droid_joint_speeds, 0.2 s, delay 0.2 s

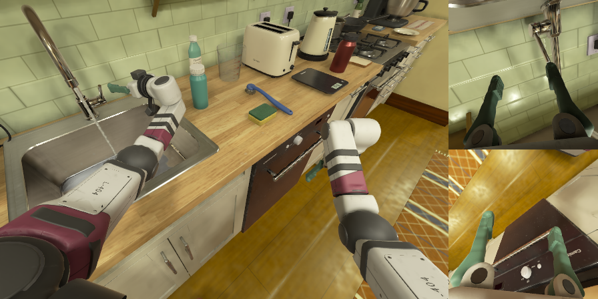R joints 52 6 60 11 -110 13, 563 -210 835, 0 0 -100, 0 100 0, 100. L joints 56 23 39 -57 -71 80, 632 505 1046, 31 94 -17, -95 31 0, 80. Torso joints 707. Camera 128 21 1357, 67 18 -72, 26 -97 0

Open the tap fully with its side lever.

[0.00, 0.00, 0.01, 0.00, 0.00, 0.00, 0.00, 0.03, -0.01, -0.06, -0.02, 0.01, 0.03, 0.20, 0.000]
